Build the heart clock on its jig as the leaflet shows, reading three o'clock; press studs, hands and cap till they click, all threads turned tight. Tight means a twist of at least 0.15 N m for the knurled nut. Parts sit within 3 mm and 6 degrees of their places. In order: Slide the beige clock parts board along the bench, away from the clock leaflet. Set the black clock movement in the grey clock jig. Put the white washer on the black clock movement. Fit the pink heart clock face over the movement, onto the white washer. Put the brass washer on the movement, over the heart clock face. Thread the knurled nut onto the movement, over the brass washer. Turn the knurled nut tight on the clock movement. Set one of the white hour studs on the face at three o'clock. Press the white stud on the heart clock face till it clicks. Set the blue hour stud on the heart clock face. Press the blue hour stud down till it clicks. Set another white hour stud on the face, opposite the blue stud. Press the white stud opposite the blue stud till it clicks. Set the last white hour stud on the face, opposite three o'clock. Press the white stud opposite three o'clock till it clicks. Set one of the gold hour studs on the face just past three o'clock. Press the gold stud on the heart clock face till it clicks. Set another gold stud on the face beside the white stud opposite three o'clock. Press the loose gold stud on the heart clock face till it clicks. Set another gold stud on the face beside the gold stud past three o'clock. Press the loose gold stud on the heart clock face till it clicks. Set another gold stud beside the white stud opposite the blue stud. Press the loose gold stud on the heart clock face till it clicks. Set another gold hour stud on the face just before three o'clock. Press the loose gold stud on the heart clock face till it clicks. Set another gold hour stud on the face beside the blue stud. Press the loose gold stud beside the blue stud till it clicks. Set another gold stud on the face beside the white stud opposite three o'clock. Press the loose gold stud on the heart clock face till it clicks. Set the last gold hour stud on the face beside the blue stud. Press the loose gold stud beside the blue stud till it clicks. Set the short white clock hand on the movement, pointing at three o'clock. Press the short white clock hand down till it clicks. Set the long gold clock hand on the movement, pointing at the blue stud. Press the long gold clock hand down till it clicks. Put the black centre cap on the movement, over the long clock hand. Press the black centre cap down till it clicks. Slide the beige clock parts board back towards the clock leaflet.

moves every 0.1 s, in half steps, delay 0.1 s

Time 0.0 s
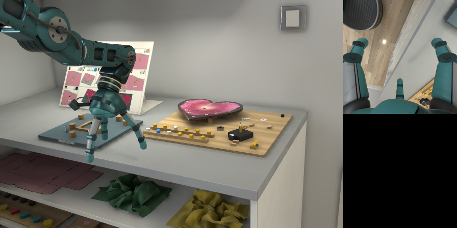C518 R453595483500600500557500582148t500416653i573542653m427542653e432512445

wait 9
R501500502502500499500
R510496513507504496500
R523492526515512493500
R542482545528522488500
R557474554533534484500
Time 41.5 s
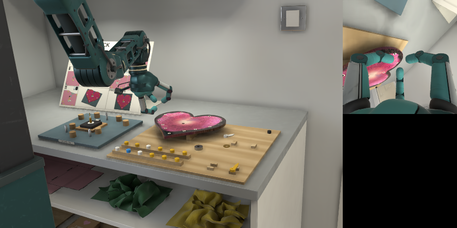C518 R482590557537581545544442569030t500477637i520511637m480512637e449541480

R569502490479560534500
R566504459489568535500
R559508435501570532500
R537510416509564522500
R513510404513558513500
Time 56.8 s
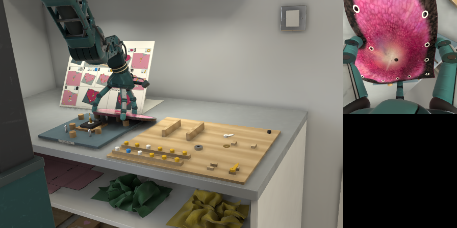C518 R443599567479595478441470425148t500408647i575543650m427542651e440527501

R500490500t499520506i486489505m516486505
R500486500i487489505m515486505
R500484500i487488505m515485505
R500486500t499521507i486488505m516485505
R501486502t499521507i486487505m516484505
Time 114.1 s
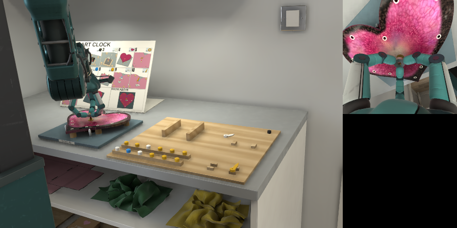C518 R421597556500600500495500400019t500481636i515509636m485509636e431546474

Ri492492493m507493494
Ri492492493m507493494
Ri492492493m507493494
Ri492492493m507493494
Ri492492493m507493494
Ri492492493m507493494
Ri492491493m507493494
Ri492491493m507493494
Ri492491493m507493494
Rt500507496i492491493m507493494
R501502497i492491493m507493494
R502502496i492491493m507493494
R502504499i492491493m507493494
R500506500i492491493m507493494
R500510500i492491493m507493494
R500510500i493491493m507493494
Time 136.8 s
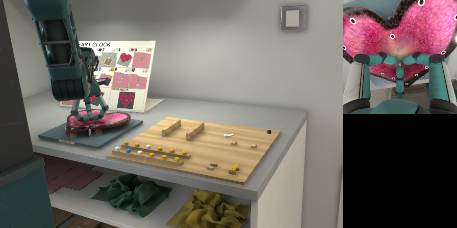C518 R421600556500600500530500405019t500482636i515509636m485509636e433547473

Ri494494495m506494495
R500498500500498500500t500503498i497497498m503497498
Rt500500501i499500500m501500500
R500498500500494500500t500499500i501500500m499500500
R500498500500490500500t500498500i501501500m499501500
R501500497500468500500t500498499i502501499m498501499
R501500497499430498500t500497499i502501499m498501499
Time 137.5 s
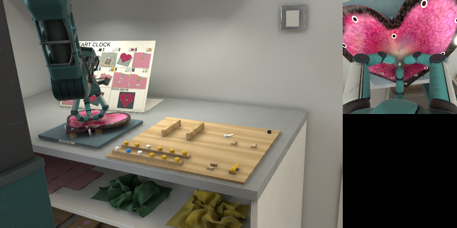C518 R421600556500600500534500406023t500480637i516509637m483510637e433546473

R502500499499404498500i502501500
R501500502498392501500i502501500
R501500502499390503500m499501500
R501498502501390502500
R499498503500388500500
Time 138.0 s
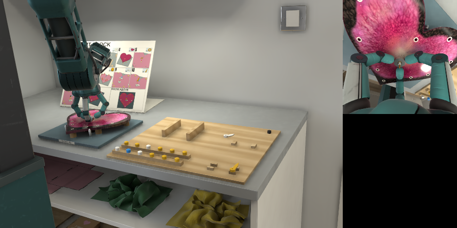C518 R421600555500600500593500464028t500477636i519511636m481511636e437542483

R499498503500388500500
R500498500498390501500
R500500500498390501500
R498500501500390500500
R500498500502390499500
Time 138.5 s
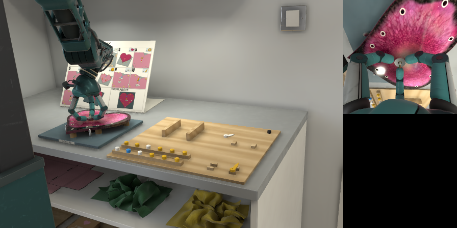C518 R422600556500600500577500564029t500477636i519511636m480511636e436527503

R499498498502390499500
R498498497502390499500
R499500498502390499500
R499500498497390499500
R498500501496388498500
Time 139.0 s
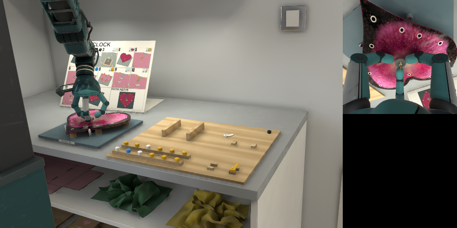C518 R421600556500600502484498599029t500477636i519511636m480511636e427516512

R498500501499388498500
R499502498500390500500
R501500497500392500500
R501500497502390499500
R501502497502390499500
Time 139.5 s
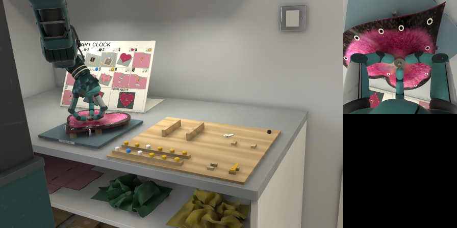C518 R421600556499600500406499535029t500477636i519511636m480511636e421528500

R501502497500390500500
R502500499500390500500
R502500499500390500500
R501502497502390499500
R501502497502390499500
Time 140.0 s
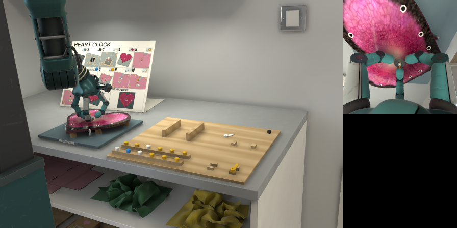C518 R421600556499600499417499444029t500477636i519511636m480511636e426542481

R502500499501394502500
R501500502501412502500
R502500503502452499500
hold
hold
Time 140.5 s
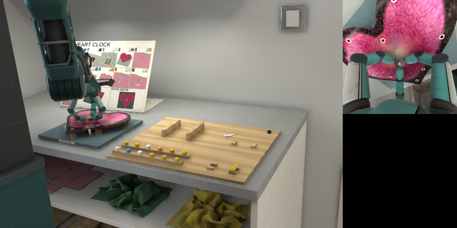C518 R421600556500600500495500400029t500477636i519511636m480511636e431546473

hold
hold
hold
R501502497
hold
hold
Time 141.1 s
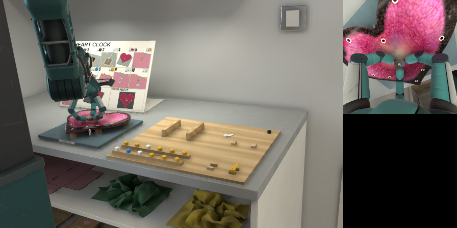C518 R422600556500600500495500400029t500477636i519511636m480511636e431546473

hold
Rt500505500i497498500m503498500
R500500500498502501500m504498500
R500500500500508500500t500505500i496498500
R500500500500518500500t500501500i496498500m504498500
R499500498500552500500i499499499m502499499
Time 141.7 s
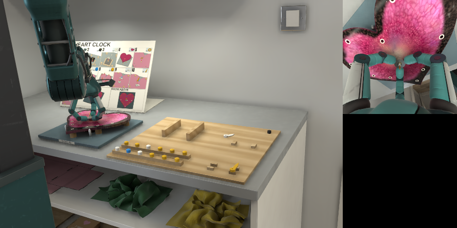C518 R421600555500600500491500400022t500481636i517510636m483510636e431546473

R499502498500588500500t500503497i495497496m506497496
R500502500500606500500t500508495i491495493m510494493
R499500503500610500500t500509494i490494493m511494492
R499500503500610500500m510494493
R501498502500608500500
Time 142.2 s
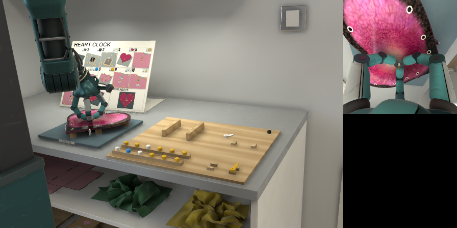C518 R421600555499600500424499435019t500481636i515509635m485509635e426543480

R501498502499608498500t500508495m510494493
R501500502499610498500
R501500502500610500500
R502498499500610500500
R502498499500608500500
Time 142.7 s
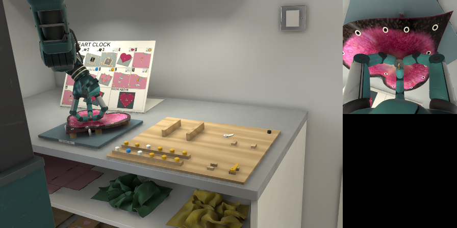C518 R421600556500600500409499542019t500481636i515509635m485509635e421529499

R502500499500608500500
R502500499502610503500
R502498499504610502500
R502498499501610502500
R502500499497610502500
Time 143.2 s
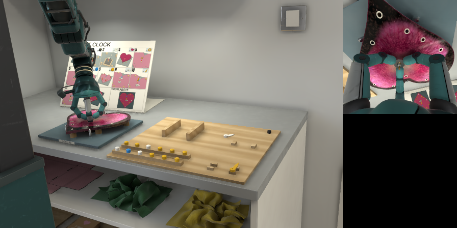C518 R421600556500600502489498599019t500482636i515509635m485509636e426516512

R502500499497608502500
R502500499498610501500
R500500500501610502500i491494494m510493493
R499500498501610502500i491494494m510493493
R499500498501608502500i491494494m510493492
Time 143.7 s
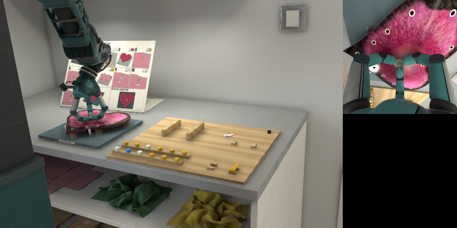C518 R422600556501600499580500560019t500482636i515509635m485509636e435526504

R499500498503608501500i491494494m510493492
R499500498502610499500i491494494m509493492
R499500498502612499500i491494494m509493492
R500500500503612501500i491494494m509493492
R500500500503610501500i492494494m509493492
